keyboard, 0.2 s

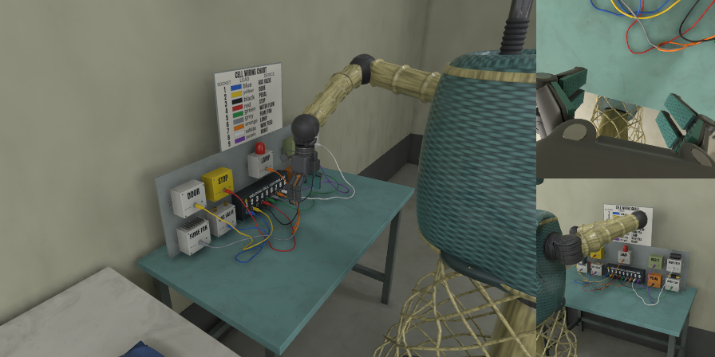R 105 516 1050, -1 100 0, 61 0 79, 112. Base. Camera 775, -1 40 92, 100 3 0

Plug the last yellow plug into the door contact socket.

> d3
